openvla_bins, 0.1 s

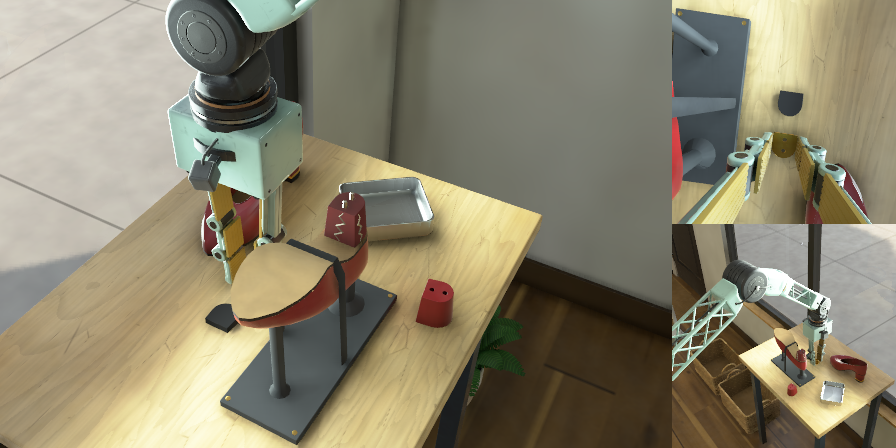R -107 57 924, -1 75 67, -87 -33 36, 34. Camera 1493, 1 -75 -67

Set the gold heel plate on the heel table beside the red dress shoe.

128 129 129 128 128 128 36
